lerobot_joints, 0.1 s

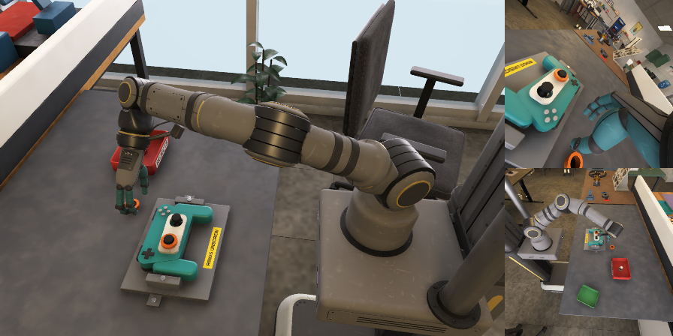R joints 155 -58 120 71 83 93 -115, 560 35 955, -1 0 -100, 17 99 0, 43, tips 13 12 105, 20 67 105, 5 67 106. Torso joints 546. Base. Camera 263 524 1560, 8 -71 -70, -99 -13 1
{"j1.pos": 155.0, "j2.pos": -58.1, "j3.pos": 119.9, "j4.pos": 70.6, "j5.pos": 82.6, "j6.pos": 92.8, "j7.pos": -115.4, "grip.pos": 53, "thumb_x.pos": 12.6, "thumb_y.pos": 11.9, "thumb_z.pos": 104.5, "index_x.pos": 20.1, "index_y.pos": 66.8, "index_z.pos": 105.5, "middle_x.pos": 5.1, "middle_y.pos": 67.3, "middle_z.pos": 105.5, "t1.pos": 545.6, "forward.pos": 0.0, "left.pos": 0.0, "turn_left.pos": 0.0}

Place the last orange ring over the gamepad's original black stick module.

{"j1.pos": 156.4, "j2.pos": -62.0, "j3.pos": 117.4, "j4.pos": 72.2, "j5.pos": 91.1, "j6.pos": 82.7, "j7.pos": -103.9, "grip.pos": 53, "thumb_x.pos": 12.6, "thumb_y.pos": 11.6, "thumb_z.pos": 104.5, "index_x.pos": 20.1, "index_y.pos": 67.0, "index_z.pos": 105.5, "middle_x.pos": 5.1, "middle_y.pos": 67.4, "middle_z.pos": 105.5, "t1.pos": 546.3, "forward.pos": 0.0, "left.pos": 0.0, "turn_left.pos": 0.0}
